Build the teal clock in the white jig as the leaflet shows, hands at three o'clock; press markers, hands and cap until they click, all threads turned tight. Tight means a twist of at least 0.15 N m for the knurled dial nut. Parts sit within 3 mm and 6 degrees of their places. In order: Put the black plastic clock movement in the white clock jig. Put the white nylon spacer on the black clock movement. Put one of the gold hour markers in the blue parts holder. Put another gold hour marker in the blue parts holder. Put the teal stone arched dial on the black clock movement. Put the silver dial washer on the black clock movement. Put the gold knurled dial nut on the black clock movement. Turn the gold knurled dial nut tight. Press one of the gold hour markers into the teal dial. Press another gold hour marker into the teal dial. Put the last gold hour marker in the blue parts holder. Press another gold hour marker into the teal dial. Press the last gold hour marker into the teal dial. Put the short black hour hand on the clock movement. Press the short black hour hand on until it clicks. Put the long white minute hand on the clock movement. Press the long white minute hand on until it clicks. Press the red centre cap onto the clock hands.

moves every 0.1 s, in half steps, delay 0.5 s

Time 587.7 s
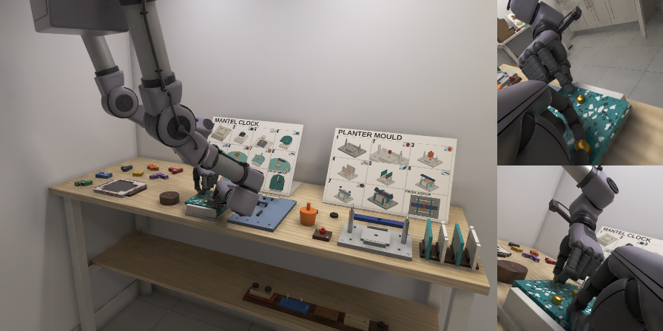C517 R475617524462576553494440580000t514544619i521551626m505545566r488542559l472539553e457536444 L460619547491599488442504581003t516467608i522444609m505455563r488457556l472459551e401536527

Rt500496501i499492497m500500497r500501497l500501498 Lt503483491i499516489
Rt500489503i500501500m500500497l500501498 Lt503482491
Rt501494503i500495499m500501499r500500499 Lt504482491i499518488m500500499r500500499
Rt501504500i499484493r500499501l500500501 Ll500499499
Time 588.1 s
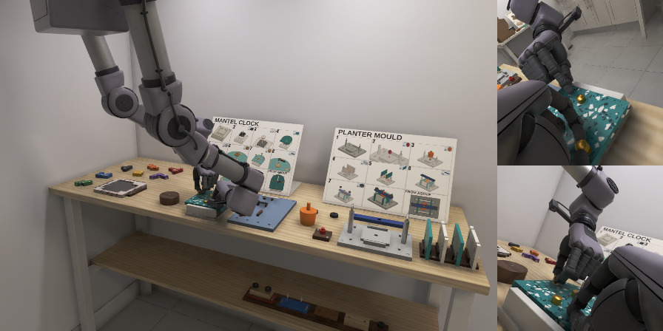C517 R475617524462576553494440580000t514544619i521549625m505544567r488542560l473539554e457536444 L460619547491599488441504581003t516467608i522444609m505455563r488457556l472459551e401536527

Rt502512496i498477487r500500501l500499500
Rt502512496m500500499r500501499l500500499
Ri498477487
Ri498479488m500500498
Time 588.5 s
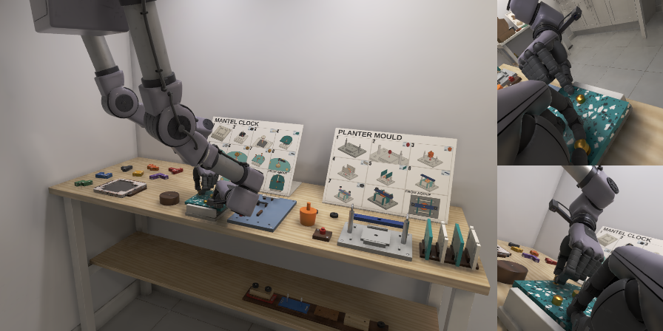C517 R474617524462575554494440580000t515542618i521549625m505544564r488543557l472540552e457536444 L460619547491599488441504581000t514465607i522444610m505455564r488457557l472460552e401536527

R501504498t504506499i499482490
R501506498t504501501i499487494m500500501 L499502502
R501508498t503495503i499492497m500500502r500499502l500499501
R500510496t503495503i499493497m500499503r500499503l500499502
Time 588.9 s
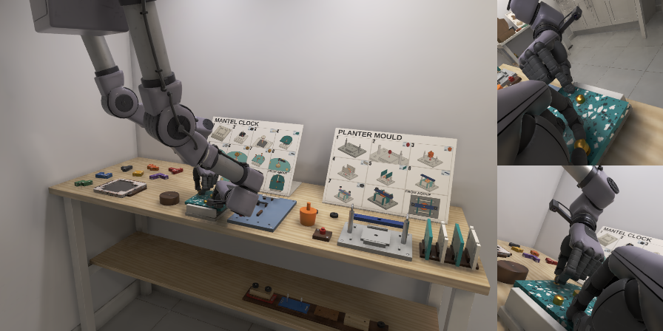C517 R474617523462576553494441580000t512545618i520546624m505545563r488543556l472540551e457536444 L460619547491599488441504581000t514465607i522444610m505455563r488457556l472459551e401536527

R499512495t502496503i499490496m500499503r500499503l500499503 L499504502
R497514493t501491506i500499500m500499509r500498508l500498507
Rt501491506
Rt501491505 Lt505484493
Rt500492505
Rt500492504
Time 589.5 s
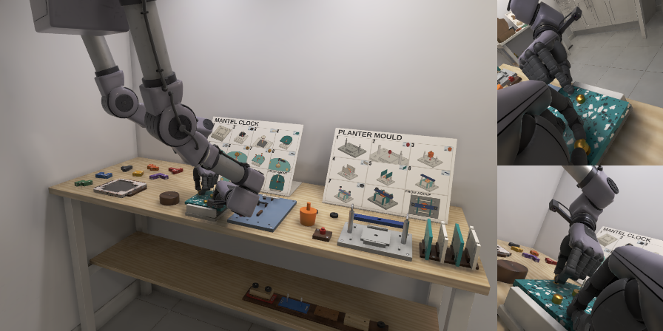C517 R475617523462575554494440580000t514546619i521550625m505544566r488542559l473539553e457536444 L460619547491599488441504581000t514465607i522444610m505455563r488457556l472459551e401535527

hold
Rt500493504
hold
Rt500492504
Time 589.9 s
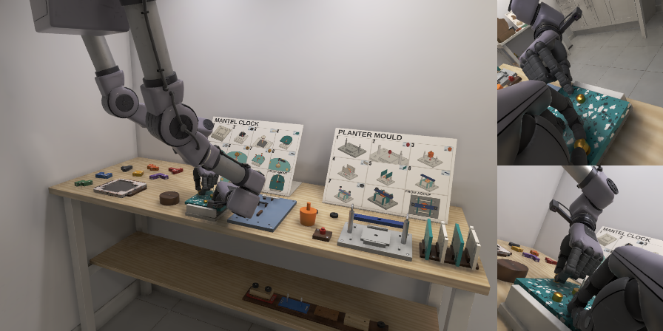C517 R475618523462575554494440580000t515549620i521555627m505543574r489540566l473537559e458536444 L460619547491599488442504581000t514465607i522444610m505455563r488457556l472459551e401535527

Rt501498500i499483494m500500499r500500499l500501499
R499500502500500500500t502506495i498474489m500500497r500500497l500500498 L499500502
Rt502511492i497469485l500500497
Ri498473486m500500497r500500497l500500498
Rt504511493i498476487m500500497r500500497l500500498
Rt504505497i499487494m500500497l500500498
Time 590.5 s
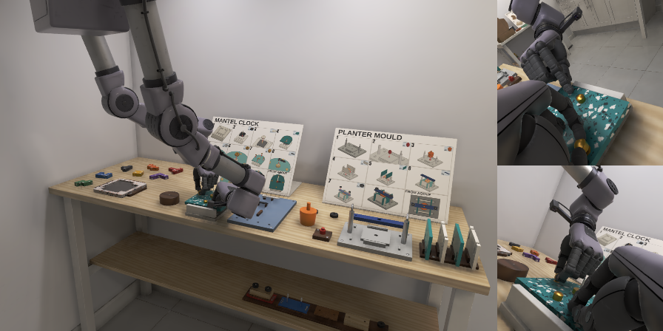C517 R475618522462575554494440580000t515551621i521557627m505543574r489540566l473537559e458536443 L460619547491599488442504581000t515465607i522444610m505455563r488457556l472459551e401535527

R499506497t503497500i500496498m500500497r500500497l500500498 Li498519486
R497510498497500501500t502491503i500503501m500500497r500501497l500500498 L497502501
R494512499i500503501m500500497l500501498 L496504502
Rt503497502i500499500m500501499r500501500l500501499
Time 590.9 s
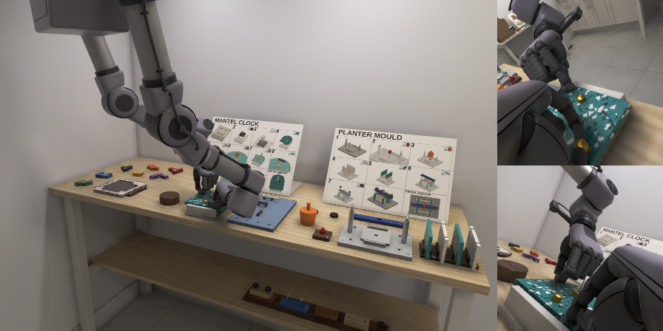C517 R475617523462575554494440580000t511551618i520544623m505544570r489540562l473538556e457536443 L460619547491599488441504581000t515465607i522444610m505455563r488457556l472459551e401536527

R494512499i500497499m500500502r500500502l500501501
Rt504497503m500500503l500500502
Rt504497503i500496498r500500502l500500502
Rm500500502r500500502 Lt506481491i499521483
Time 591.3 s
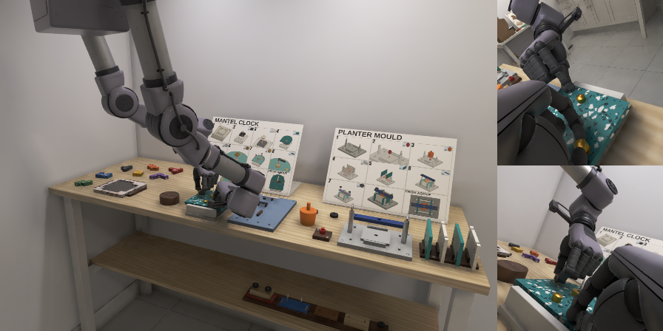C517 R475617523462575554494440580000t510548618i520546624m505544566r488541558l473538554e458536444 L460619547491599488442504581000t515465607i522444610m505455563r488457556l472459551e401535527

Rt504497503i499495498l500500501 Lt506479489i498523481
L495502501
hold
Rt505497503i500493498 Li498524481
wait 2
